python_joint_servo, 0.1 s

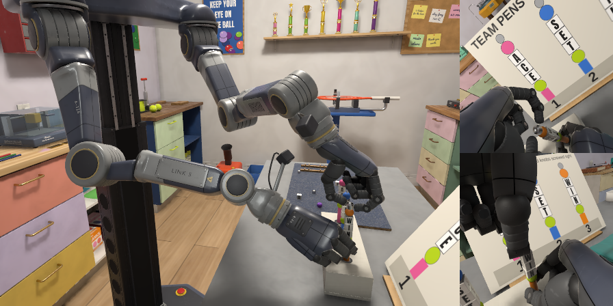R joints 4 31 -42 55 -12 -19 91, 666 21 78, 38 65 -66, 91 -39 14, 0, tips 16 36 124, 16 56 125, 7 45 64, -10 43 56, -22 42 51. L joints -20 54 -13 47 -20 -79 56, 662 25 158, 0 0 -100, -89 -45 0, 3, tips 8 -34 106, 28 -58 108, 6 -45 79, -10 -41 70, -22 -40 62. Torso joints 667. Base. Camera 826 -493 412, -64 72 -28, 75 66 -2
right.servo_j([0.070, 0.547, -0.732, 0.956, -0.201, -0.331, 1.592])
right.gripper.move(0.000)
right.move_thumb(0.016, 0.036, 0.124)
right.move_index(0.016, 0.056, 0.125)
right.move_middle(0.007, 0.045, 0.064)
right.move_ring(-0.010, 0.043, 0.056)
right.move_little(-0.022, 0.042, 0.051)
left.servo_j([-0.347, 0.940, -0.226, 0.825, -0.347, -1.379, 0.985])
left.gripper.move(0.003)
left.move_thumb(0.008, -0.034, 0.106)
left.move_index(0.028, -0.058, 0.108)
left.move_middle(0.006, -0.045, 0.079)
left.move_ring(-0.010, -0.041, 0.070)
left.move_little(-0.022, -0.040, 0.062)
torso.move(0.667)
base.move(0.000, 0.000, 0.000)

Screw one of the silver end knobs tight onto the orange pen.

right.servo_j([0.072, 0.546, -0.733, 0.960, -0.201, -0.333, 1.590])
right.move_thumb(0.016, 0.042, 0.122)
right.move_index(0.017, 0.049, 0.122)
right.move_little(-0.021, 0.042, 0.051)
left.servo_j([-0.347, 0.939, -0.226, 0.826, -0.347, -1.379, 0.985])
left.gripper.move(0.007)
left.move_thumb(0.017, -0.031, 0.106)
left.move_index(0.019, -0.062, 0.108)
left.move_little(-0.021, -0.040, 0.062)
